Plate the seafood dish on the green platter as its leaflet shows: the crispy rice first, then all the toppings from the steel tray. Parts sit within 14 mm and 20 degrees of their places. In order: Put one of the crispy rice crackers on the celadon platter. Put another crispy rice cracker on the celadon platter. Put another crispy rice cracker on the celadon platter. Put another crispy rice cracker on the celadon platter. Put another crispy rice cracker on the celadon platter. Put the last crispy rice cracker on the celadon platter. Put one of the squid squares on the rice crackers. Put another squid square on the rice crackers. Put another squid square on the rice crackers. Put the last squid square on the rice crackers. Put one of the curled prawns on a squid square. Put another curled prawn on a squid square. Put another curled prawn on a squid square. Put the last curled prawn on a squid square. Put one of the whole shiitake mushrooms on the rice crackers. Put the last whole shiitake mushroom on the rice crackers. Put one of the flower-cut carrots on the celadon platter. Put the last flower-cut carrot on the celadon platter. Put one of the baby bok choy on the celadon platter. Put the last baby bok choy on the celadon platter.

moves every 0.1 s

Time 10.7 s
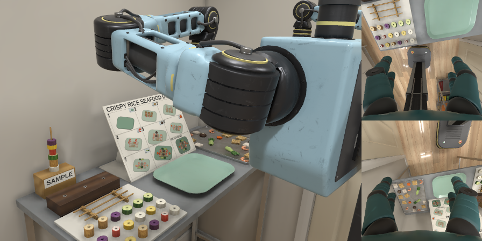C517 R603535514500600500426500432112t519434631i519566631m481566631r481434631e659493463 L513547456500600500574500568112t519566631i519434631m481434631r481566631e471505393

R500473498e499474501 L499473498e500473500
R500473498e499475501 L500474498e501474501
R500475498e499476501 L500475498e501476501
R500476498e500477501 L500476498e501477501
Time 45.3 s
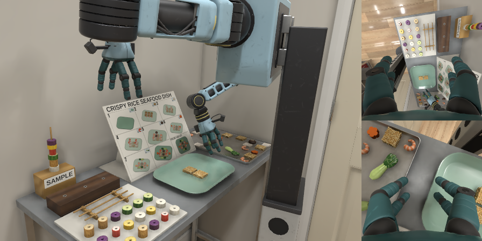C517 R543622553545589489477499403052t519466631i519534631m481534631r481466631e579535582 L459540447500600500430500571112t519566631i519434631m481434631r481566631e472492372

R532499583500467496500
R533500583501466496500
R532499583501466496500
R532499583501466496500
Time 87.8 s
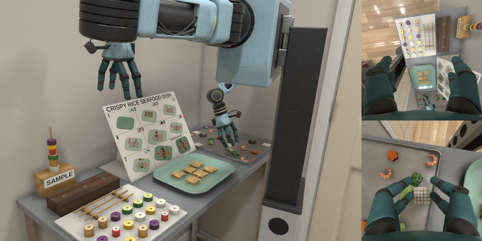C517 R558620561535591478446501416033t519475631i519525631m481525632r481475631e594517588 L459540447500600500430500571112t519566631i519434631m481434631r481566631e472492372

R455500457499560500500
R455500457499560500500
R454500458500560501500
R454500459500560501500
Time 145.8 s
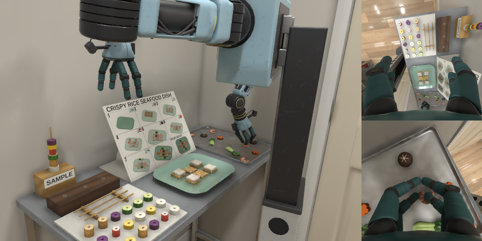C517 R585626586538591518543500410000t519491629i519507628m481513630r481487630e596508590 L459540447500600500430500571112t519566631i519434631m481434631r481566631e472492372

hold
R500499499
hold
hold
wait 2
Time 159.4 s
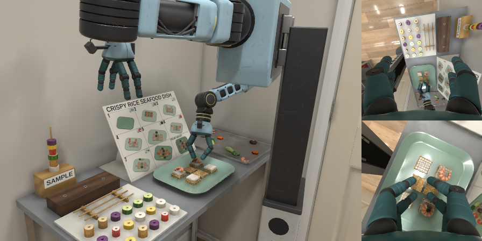C517 R523616514493591459401499514020t519482631i519518631m481518631r481482631e587541575 L459540447500600500430500571112t519566631i519434631m481434631r481566631e472492372

R544500525500442499500
R545500525500440499500
R544500526500440499500
R544500527500440499500
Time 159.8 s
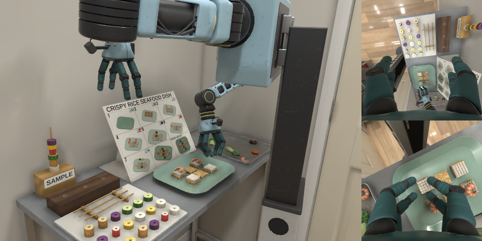C517 R538616523521591464415499447020t519482631i519518631m481518631r481482631e584535581 L459540447500600500430500571112t519566631i519434631m481434631r481566631e472492372

R543500528500440499500
R543500529501440499500
R542500530501440499500
R542500530501440499500
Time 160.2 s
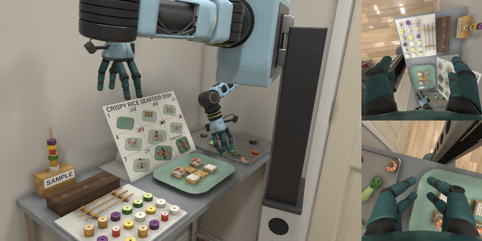C517 R550616532537591483461499408020t519482631i519518631m481518631r481482631e583531584 L459540447500600500430500571112t519566631i519434631m481434631r481566631e472492372

R540501530501440499500
R540502530501440499500
R538504530501441499500
R537507529501442499500
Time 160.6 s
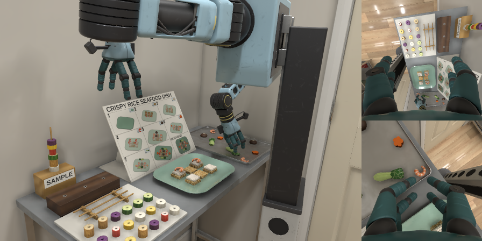C517 R565617545538591515537500407020t519482631i519518631m481518631r481482631e585527586 L459540447500600500430500571112t519566631i519434631m481434631r481566631e472492372

R534513526501448499500
R530519523501455500500
R522523517501466500500
R514522510501477500500
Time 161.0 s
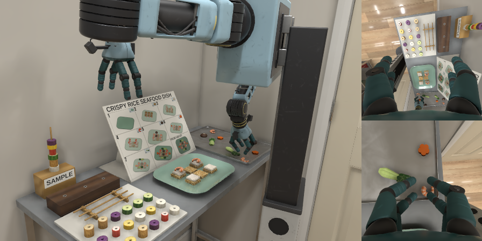C517 R574624553526591532577500436020t519482631i519518631m481518631r481482631e589525586 L459540447500600500430500571112t519566631i519434631m481434631r481566631e472492372

R506515504500488500500
R503507501500495500500
hold
hold
hold
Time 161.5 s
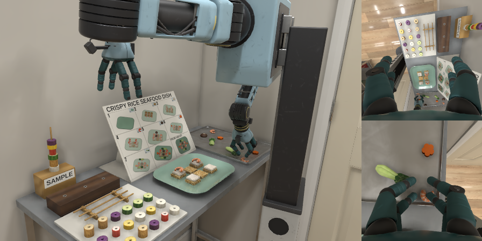C517 R574626554524591534581500442020t519482631i519518631m481518631r481482631e589526585 L459540447500600500430500571112t519566631i519434631m481434631r481566631e472492372

R501500499500503500500
R500501499500505500500
R500504499
R500508499
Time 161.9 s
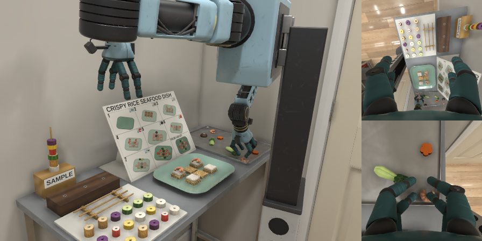C517 R574627553526591533579500439020t519482631i519518631m481518631r481482631e589527585 L459540447500600500430500571112t519566631i519434631m481434631r481566631e472492372

R501511499
R501512499t500505500i500495500m500495500r500504500
R501510500
R501507500m500495500r500504500
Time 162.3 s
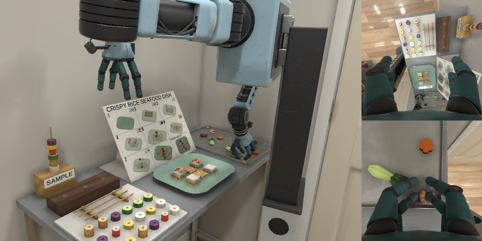C517 R575631553526591533579500439012t519486631i519514631m481514631r481485631e588529584 L459540447500600500430500571112t519566631i519434631m481434631r481566631e472492372

Rt500502499i500496499m500496499r500503499
R500503500t500504498i500493497m500493497r500506497
R500502500
R500500500t500504499i500494498m500493498r500508498
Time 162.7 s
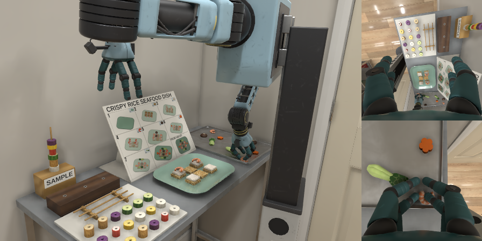C517 R575631553526591533579500439002t519490629i519508629m481512630r481487630e588529584 L459540447500600500430500571112t519566631i519434631m481434631r481566631e472492372

R500496500m500493498r500507498
R500490500
R500485500t500496502i500506503m500500501r500500501
R501482500
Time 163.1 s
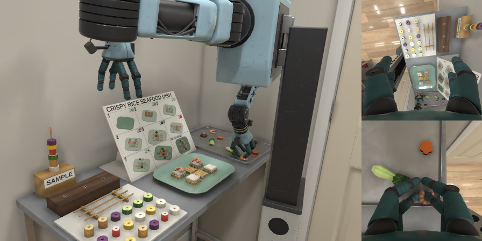C517 R574628553526591533579500439000t519491630i519507629m481513631r481487630e588528585 L459540447500600500430500571112t519566631i519434631m481434631r481566631e472492372

R501487500r500501501
hold
Rr500502500
Ri500501500m500498500
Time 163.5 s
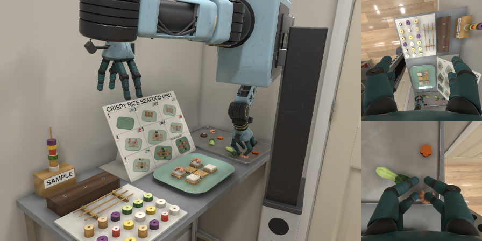C517 R574625554526591533579500439008t519487631i519512631m481514632r481486632e589526586 L459540447500600500430500571112t519566631i519434631m481434631r481566631e472492372

hold
R500498499
R498490497r500503499
R493482494500499500500
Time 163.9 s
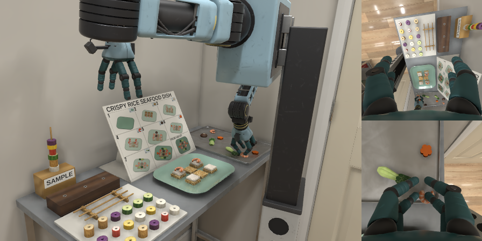C517 R574623553526591533579500439009t519487631i519513631m481514632r481487632e589525586 L459540447500600500430500571112t519566631i519434631m481434631r481566631e472492372

R477480484500497500500m500497499
R461483473501495500500
R446489464501494500500
R440494459501494499500
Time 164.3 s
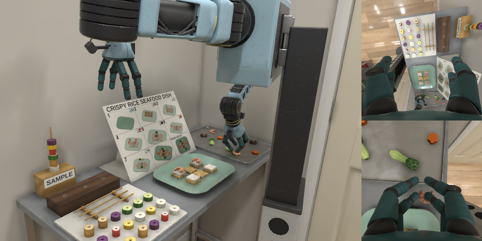C517 R561618544524591535582500443009t519487631i519513631m481514632r481487632e584531584 L459540447500600500430500571112t519566631i519434631m481434631r481566631e472492372

R437499458500494499500m500497498
R438501458500494500500m500496498r500503498
R444502462500494501500
R452504467500494501500
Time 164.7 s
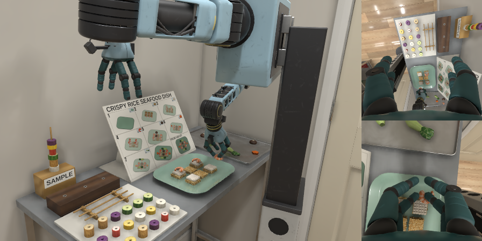C517 R542618531523590537585500448009t519487631i519513631m481513631r481487631e569546573 L459540447500600500430500571112t519566631i519434631m481434631r481566631e472492372

R465506476r500504499
R477508484500497500500r500504499
R488506492500498501500
hold
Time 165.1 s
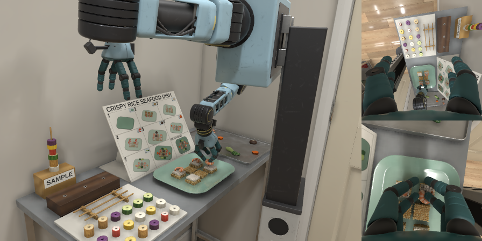C517 R532621524521590538588500452009t519487631i519513631m481513631r481487631e561551565 L459540447500600500430500571112t519566631i519434631m481434631r481566631e472492372

hold
hold
hold
Rr500505499
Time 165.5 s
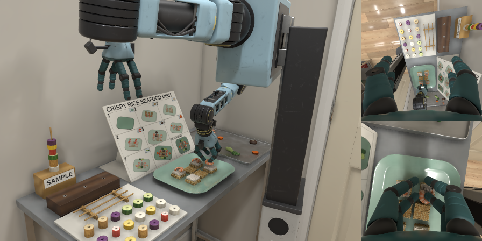C517 R532621524520590538588500452009t519487631i519513631m481513631r481487631e561551565 L459540447500600500430500571112t519566631i519434631m481434631r481566631e472492372

hold
R502500501499501500500m500496499
R504500502499502500500m500495498
R504502502
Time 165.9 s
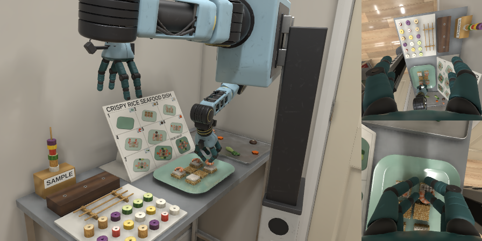C517 R533621524521591537587500451009t519487631i519513631m481513631r481487631e561551566 L459540447500600500430500571112t519566631i519434631m481434631r481566631e472492372

R503506502r500504498
R502509501t500497500i500503500m500499498r500500498
R501509501m500500499
R501506500t500497500i500503500m500500499r500500499
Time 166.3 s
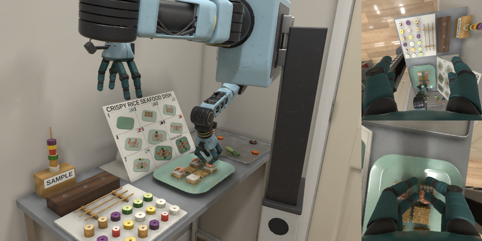C517 R533624525521591537587500451014t519485631i519515631m481514630r481486630e562551565 L459540447500600500430500571112t519566631i519434631m481434631r481566631e472492372

Rm500500499r500500499
Rm500501500r500499500
Rm500501500
Rr500498501
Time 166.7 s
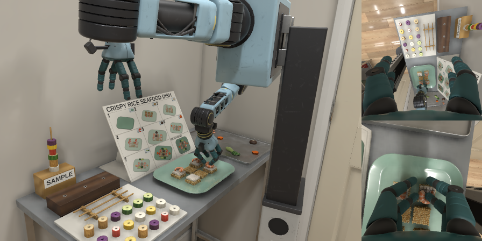C517 R533624525521591537587500451016t519484631i519516631m481515630r481485630e562551565 L459540447500600500430500571112t519566631i519434631m481434631r481566631e472492372

hold
Rm500501501
Rm500502501
hold
hold
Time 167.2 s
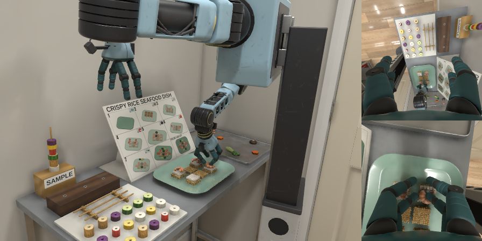C517 R533624525521591537587500451016t519484631i519516631m481516631r481484631e562551565 L459540447500600500430500571112t519566631i519434631m481434631r481566631e472492372

hold
R501495500
R502489502
R503480513
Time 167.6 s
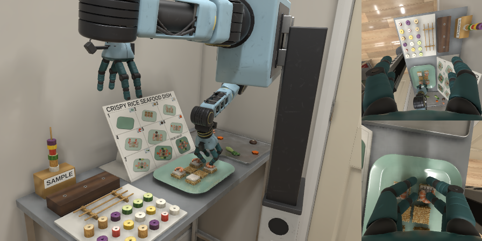C517 R533623525521591537587500451016t519484631i519516631m481516631r481484631e562551566 L459540447500600500430500571112t519566631i519434631m481434631r481566631e472492372

R506476528500501500500t500498500i500502500m500502500r500498500
R509481551500503500500
R513490569500507499500
R515497581500512499500
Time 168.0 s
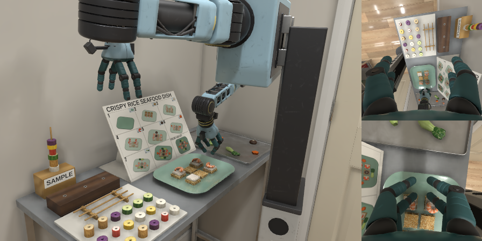C517 R535616539522591536585500448020t519482631i519518631m481518631r481483631e568543576 L459540447500600500430500571112t519566631i519434631m481434631r481566631e472492372

R516499585500516500500
R517499585500519500500
R517499584501521500500
R516499584501521500500
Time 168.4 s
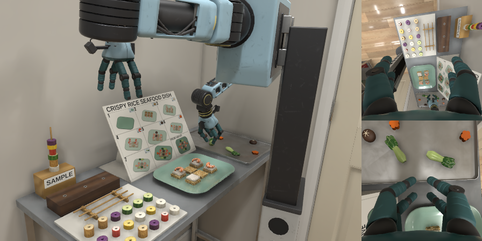C517 R540617568530591530573499432020t519482631i519518631m481518631r481482631e578527587 L459540447500600500430500571112t519566631i519434631m481434631r481566631e472492372

R515499584501521500500
R515499584501521500500
R516499584501522500500
R516499583500522501500
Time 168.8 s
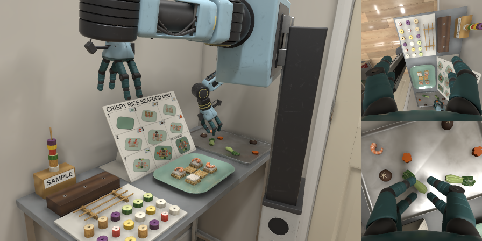C517 R544617596537590522553499415020t519482631i519518631m481518631r481482631e582518591 L459540447500600500430500571112t519566631i519434631m481434631r481566631e472492372

R516499583500521501500
R515501583501521501500
R514504581501521500500
R512511570501519500500
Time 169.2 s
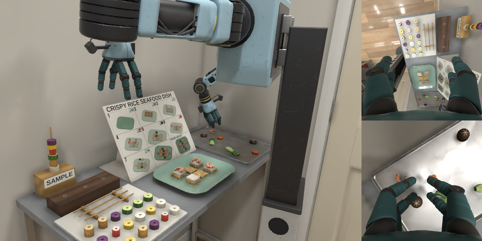C517 R548617625541591511530499404020t519482631i519518631m481518631r481482631e579519591 L459540447500600500430500571112t519566631i519434631m481434631r481566631e472492372

R510517557501516500500
R508521538502512500500
R504523522502509500500
R503518508502505499500
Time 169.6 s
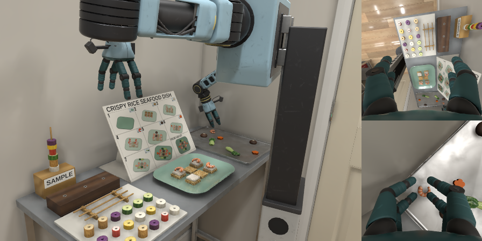C517 R551624642541591503512498401020t519482631i519518631m481518631r481482631e561530586 L459540447500600500430500571112t519566631i519434631m481434631r481566631e472492372

R501511500
hold
hold
hold
